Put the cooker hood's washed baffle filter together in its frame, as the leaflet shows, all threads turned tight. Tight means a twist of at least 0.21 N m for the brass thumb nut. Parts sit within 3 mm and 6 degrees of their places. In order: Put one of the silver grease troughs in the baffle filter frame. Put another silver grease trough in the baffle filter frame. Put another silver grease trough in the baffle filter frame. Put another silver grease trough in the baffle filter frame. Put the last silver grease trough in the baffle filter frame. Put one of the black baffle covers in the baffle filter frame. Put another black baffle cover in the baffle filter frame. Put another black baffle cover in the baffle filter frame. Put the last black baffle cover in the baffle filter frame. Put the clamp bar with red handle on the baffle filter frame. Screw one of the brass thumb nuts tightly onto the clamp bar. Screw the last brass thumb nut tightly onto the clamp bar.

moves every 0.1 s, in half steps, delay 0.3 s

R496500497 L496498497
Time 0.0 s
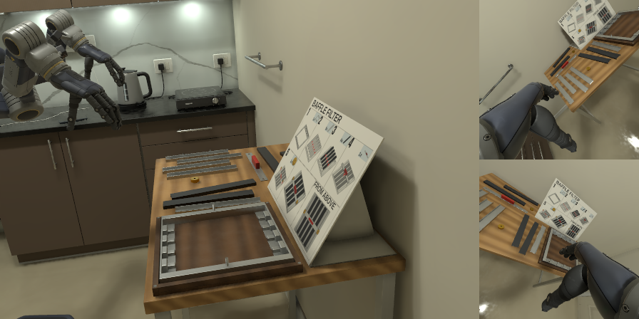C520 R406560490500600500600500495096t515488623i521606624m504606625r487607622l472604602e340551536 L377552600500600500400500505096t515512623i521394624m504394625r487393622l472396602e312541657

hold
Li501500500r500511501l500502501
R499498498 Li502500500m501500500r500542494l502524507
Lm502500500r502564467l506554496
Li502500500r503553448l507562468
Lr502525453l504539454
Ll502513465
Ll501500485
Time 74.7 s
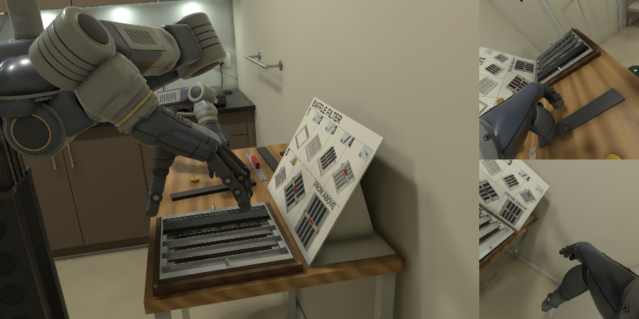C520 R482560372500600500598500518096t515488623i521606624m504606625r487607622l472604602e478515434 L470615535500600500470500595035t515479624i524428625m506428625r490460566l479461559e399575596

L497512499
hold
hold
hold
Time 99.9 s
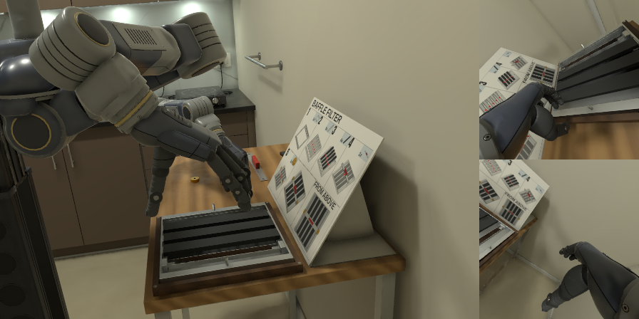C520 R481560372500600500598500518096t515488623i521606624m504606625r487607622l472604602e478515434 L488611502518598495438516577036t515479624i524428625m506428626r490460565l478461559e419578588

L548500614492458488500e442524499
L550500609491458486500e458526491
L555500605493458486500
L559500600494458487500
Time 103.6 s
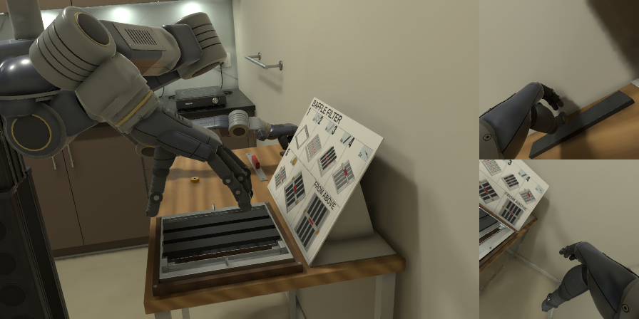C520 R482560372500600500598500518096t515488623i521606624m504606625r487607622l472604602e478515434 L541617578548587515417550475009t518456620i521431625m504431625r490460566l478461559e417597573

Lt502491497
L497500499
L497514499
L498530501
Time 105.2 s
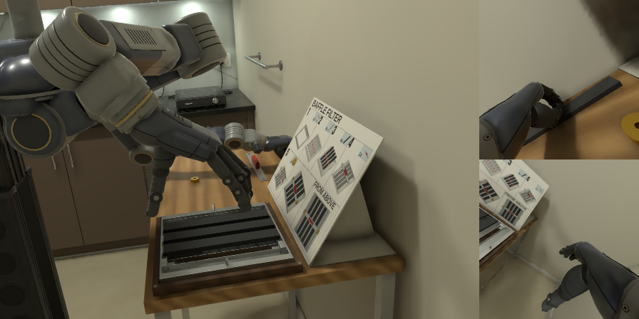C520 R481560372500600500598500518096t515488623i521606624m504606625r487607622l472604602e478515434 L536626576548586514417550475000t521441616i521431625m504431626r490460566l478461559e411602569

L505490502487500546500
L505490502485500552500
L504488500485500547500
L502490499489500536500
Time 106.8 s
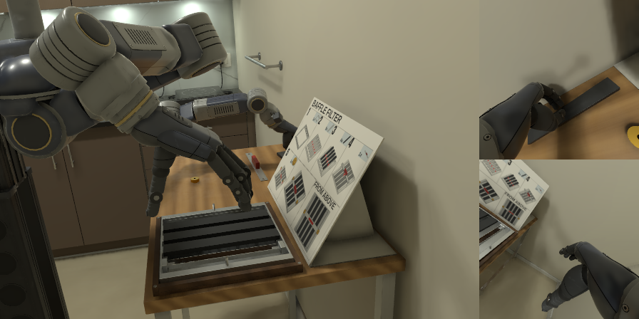C520 R482560372500600500598500518096t515488623i521606624m504606625r487607622l472604602e478515434 L536621577500600500404500471025t516468624i523428625m506428626r490460566l478461559e433580578

hold
hold
L500504500
L504514500e508496498
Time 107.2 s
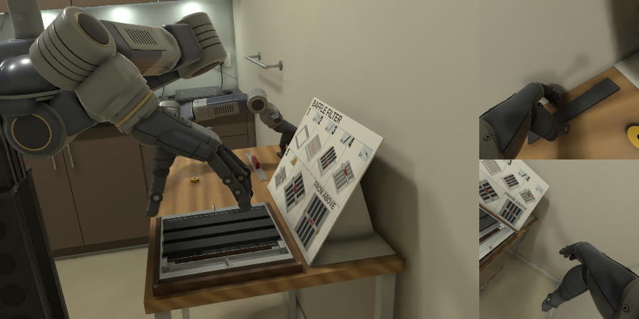C520 R482560372500600500598500518096t515488623i521606624m504606625r487607622l472604602e478515434 L536621577500600500404500471040t515481624i523426625m506426626r490460566l478461559e433580578

L504520500500498500500
L501518502
L498512501
hold
L497500499
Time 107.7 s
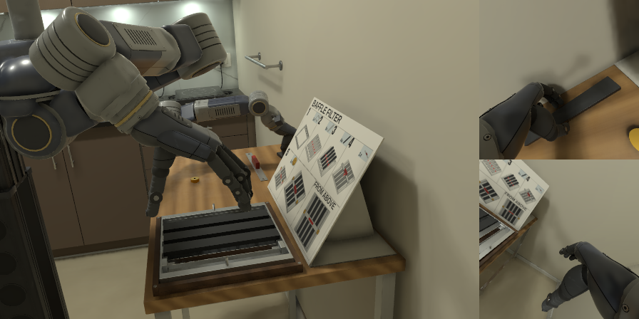C520 R482560372500600500598500518096t515488623i521606624m504606625r487607622l472604602e478515434 L537625577500600500405500470040t515481624i523426625m506426626r490460566l478461559e433580577

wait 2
Lm500499500
Lt500495500i500504500m500504500
Lt500494500i500505500m500505500
hold
Lt500495500i500505500m500505500
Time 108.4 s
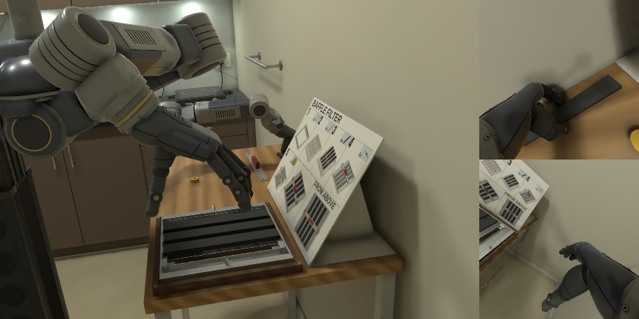C520 R482560372500600500598500518096t515488623i521606624m504606625r487607622l472604602e478515434 L537626577500600500405500470040t515481624i523426625m506426625r490460566l478461559e433581577

Lt501500500i500505500m500501500
Lt501496499i500501499m500502499
Lt501490498i500503499m500504498r500500498l501499498
Lt501484497i499505499m500506498r500500497
Lt501484496i499506499l501499497
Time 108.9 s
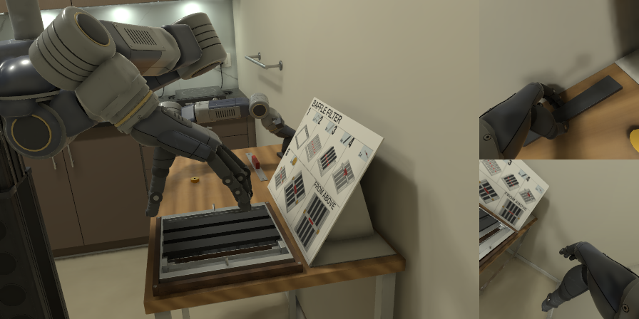C520 R482560372500600500598500518096t515488623i521606624m504606625r487607622l472604602e478515434 L537626577500600500405500470031t515478625i524431625m506431625r490460566l478461559e433581577

Li499507498m500507498r500500497
Lr500500497l500500498
Ll500500498
Lt501485497r500500497l500500498
L498498501
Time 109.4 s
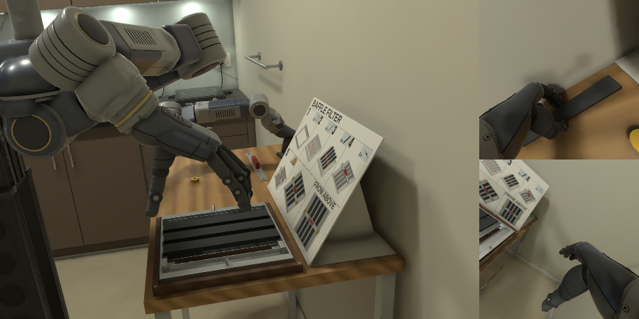C520 R482560372500600500598500518096t515488623i521606624m504606625r487607622l472604602e478515434 L537626577500600500405500470029t515476624i523432625m507431625r491460561l479460556e433581577

L498488501r500499497l500499498
L497472499
L493446499500502500500
L487428500500504500500r499499498l500499498
L468430498500508500500
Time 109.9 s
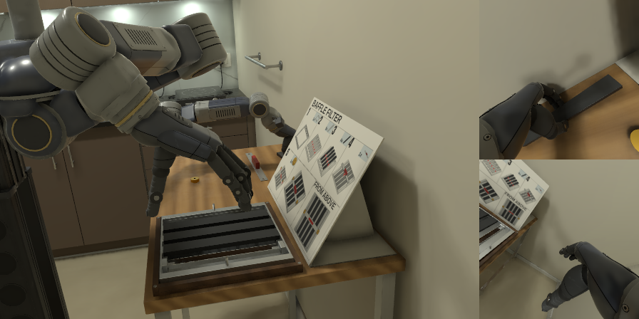C520 R482560372500600500598500518096t515488623i521606624m504606625r487607622l472604602e478515434 L537623577500600500405500470029t515476624i523432625m507431625r491459558l479459553e433580578

L446444493501516502500e467494529
L423470488502524504500r500498499e446510530
L406490480502530504500e431524527
L400500472502534504500e427530519
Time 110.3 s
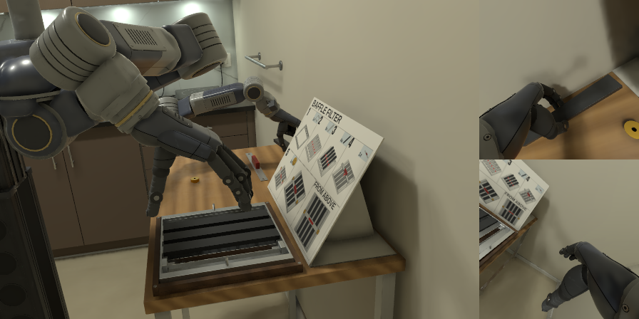C520 R482560372500600500598500518096t515488623i521606624m504606625r487607622l472604602e478515434 L530609576500600501403500477029t515476624i523432625m507431625r490458556l478458551e429577583

L401500465500534504500e430530511
L408500455500536504500e440526504
L415500448502536504500e450522502
L422502440503536505500e460518499
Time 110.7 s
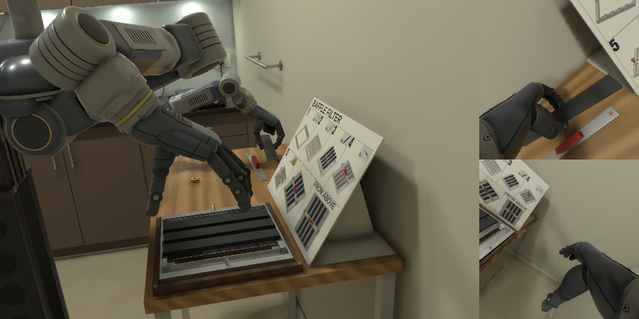C520 R481560372500600500598500518096t515488623i521606624m504606625r487607622l472604602e478515434 L509608571498600502400498501029t515476624i523432625m507431625r490457556l478458551e413584587

L429502434501536506500e470514497
L436500426500536504500e480512494
L441500418500536504500e490510494
L448500410501536506500e504506494
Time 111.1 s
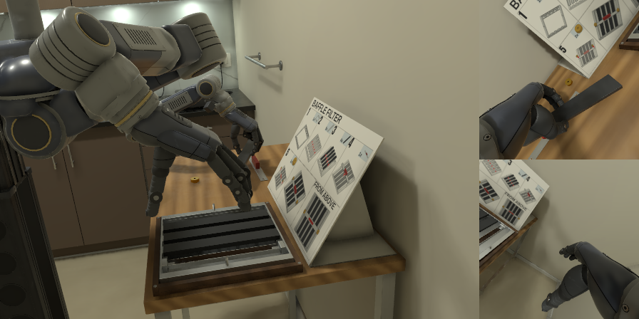C520 R482560372500600500598500518096t515488623i521606624m504606625r487607622l472604602e478515434 L492608559497600505404495527029t515476624i523432625m507431625r490457556l478458551e403588587

L454500404502534504500e517504494
L462500396502534504500e532502493
L467500389502536504500e550496489
L474498381502536504500e567492483
